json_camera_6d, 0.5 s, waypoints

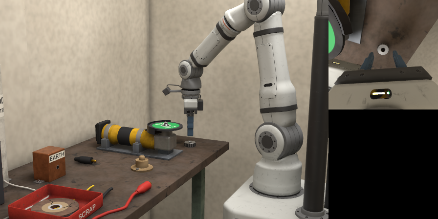R 95 76 1698, 0 98 20, 5 -20 98, 56. Camera 1313, 0 -98 -20
{"arm": {"position": [0.095, 0.076, 1.698], "rotation": [-0.999, -0.007, 0.047, 0.048, -0.204, 0.978], "gripper": 0.056}}

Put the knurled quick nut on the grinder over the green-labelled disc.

{"arm": {"position": [0.095, 0.120, 1.706], "rotation": [-0.999, -0.007, 0.047, 0.048, -0.204, 0.978], "gripper": 0.056}}
